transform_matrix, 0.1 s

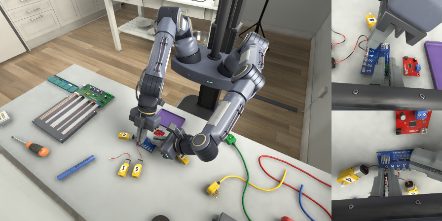R 725 -24 26, 44 -1 -90, 1 100 0, 5. L 697 27 22, 0 -85 -53, -100 0 0, 6. Camera 989 257 610, -57 -35 -74, -52 85 -1
right matrix: -0.898 0.011 0.439 0.725 0.009 1.000 -0.008 -0.024 -0.439 -0.003 -0.898 0.026; gripper: 0.005
left matrix: -0.001 -1.000 -0.005 0.697 -0.533 0.005 -0.846 0.027 0.846 0.002 -0.533 0.022; gripper: 0.006

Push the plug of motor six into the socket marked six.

right matrix: -0.895 0.011 0.446 0.725 0.008 1.000 -0.009 -0.024 -0.446 -0.004 -0.895 0.022; gripper: 0.002
left matrix: 0.003 -1.000 -0.008 0.697 -0.544 0.005 -0.839 0.027 0.839 0.006 -0.544 0.015; gripper: 0.004
